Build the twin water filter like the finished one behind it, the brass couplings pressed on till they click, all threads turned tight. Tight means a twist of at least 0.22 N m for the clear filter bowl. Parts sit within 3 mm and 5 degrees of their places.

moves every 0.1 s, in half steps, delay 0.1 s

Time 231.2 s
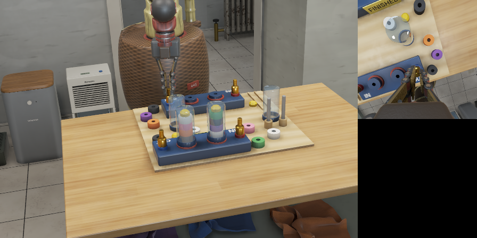C526 R484667657500600500400500508009e486517725

hold
hold
R504498501500500500510
hold
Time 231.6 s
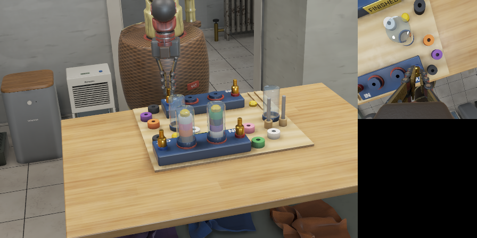C526 R484667657500600500400500508009e486517726

hold
hold
hold
hold
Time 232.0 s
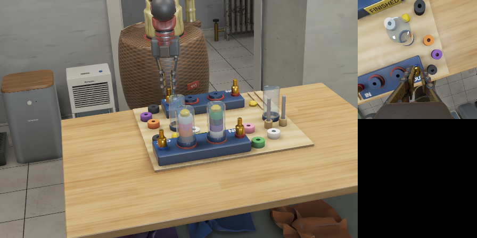C526 R484666657500600500400500508020e486516726

hold
hold
hold
R504466499500500502505
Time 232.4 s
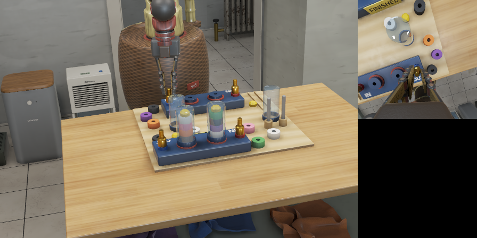C526 R484666657500600500400500508020e486516726

R511432498
R538426487
R570452476502500500500
R594478461
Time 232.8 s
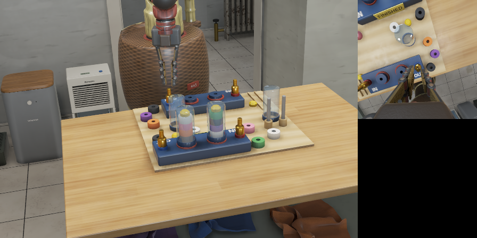C526 R487655657500600499400500508020e487512732

R603496455
R605502457
R604500459
R604500461499498498500
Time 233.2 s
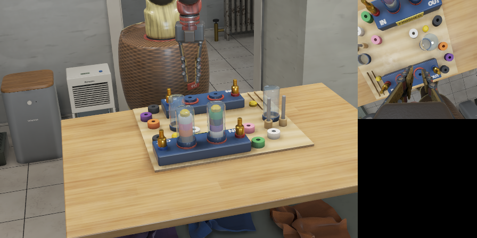C526 R507652649499600500400499508025e495514727

R604500461
R604502459
R605500457
R604502459
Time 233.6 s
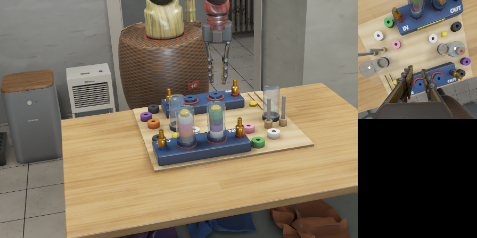C526 R528651641499600500400499507025e505519720

R604502459500498500500
R604502459
R603502459
R602502461499500498500
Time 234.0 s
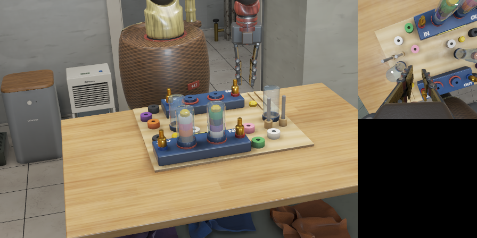C526 R550651633499600501400499506025e516526713

R598504462499498498500
R586510467
R571514472
R550520481
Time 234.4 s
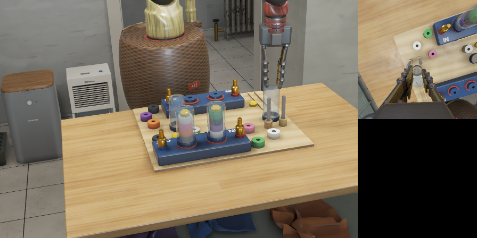C526 R570651626499600500400499505025e526535707

R529520489
R513514497
hold
hold
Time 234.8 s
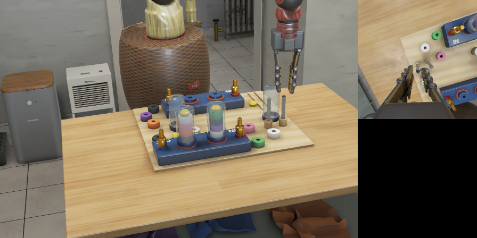C526 R576655623499600500400499505025e530540704

hold
R504506499
hold
hold
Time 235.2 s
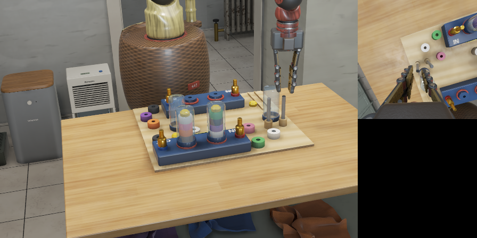C526 R576654623500600500400500505025e530540704

hold
hold
hold
hold
hold
hold
R502504499
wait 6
R503522503
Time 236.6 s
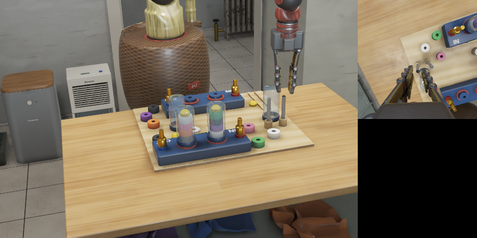C526 R576654623500600500400500505025e530540704

R502542507
R501552506
R501544502
R502536500
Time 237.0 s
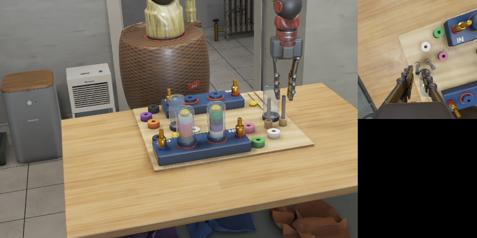C526 R576662624500600500400500505025e531543703

R504528501
R504516499
R504506499500498500500
hold
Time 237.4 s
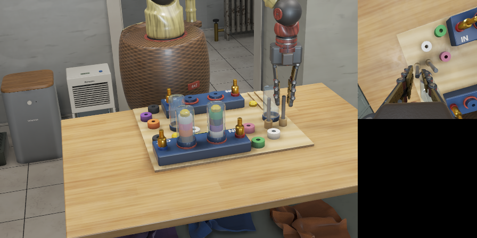C526 R576666624500600500400500505025e532545702

hold
R502504499500500500483
hold
hold
